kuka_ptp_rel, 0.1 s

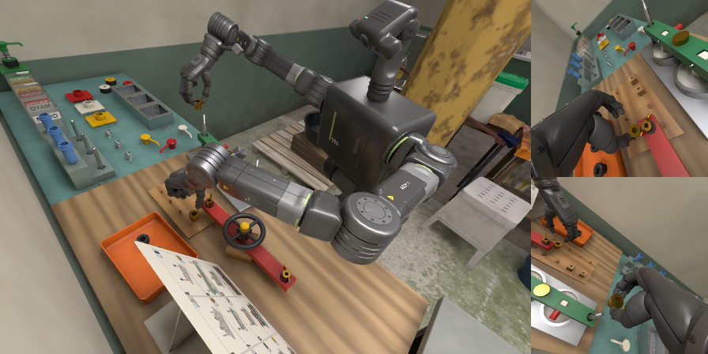R joints 121 71 -84 111 -91 79 -152, 486 -310 232, 0 0 -100, 97 24 0, 22, tips 15 27 124, 24 64 125, 5 64 126, -10 43 56, -22 42 51. L joints 102 19 -91 72 104 -56 -19, 589 -27 92, 0 0 -100, -35 94 0, 38, tips 15 -20 124, 23 -73 126, 7 -73 125, -10 -41 65, -21 -39 60. Torso joints 190. Base. Camera 674 440 605, -41 -62 -67, -88 45 13

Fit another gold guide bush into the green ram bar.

R: PTP_REL {A1 0.02, A2 0.03, A3 0.01, A4 0.05, A5 0.01, A6 0.01, A7 0.02}
R: GRIP(6.9)
L: PTP_REL {A1 -0.69, A2 0.14, A3 -0.15, A4 0.19, A5 -0.46, A6 0.56, A7 -0.09}
